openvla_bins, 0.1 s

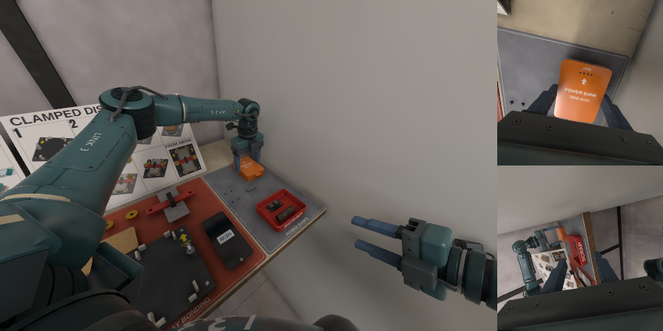R 239 145 352, -54 -7 84, 27 93 25, 50. L -3 -4 635, 0 81 59, 81 -35 47, 79. Base. Head 25 36. Camera 396, 0 -81 -58

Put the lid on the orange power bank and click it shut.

128 128 128 128 128 128 116 128 131 130 128 128 128 155 128 128 128 128 128
